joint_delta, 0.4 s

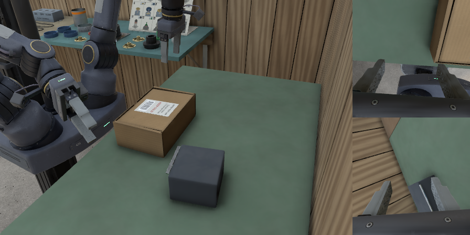R joints -1 -4 18 134 81 -38 19, 451 -224 174, 83 -20 -52, -48 23 -85, 60. L joints -4 8 8 97 -19 87 23, 377 222 184, -11 -1 -99, 11 -99 0, 80. Torso joints 388. Base. Camera 892 -554 525, -46 71 -54, 85 52 -4

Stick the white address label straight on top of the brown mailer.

done
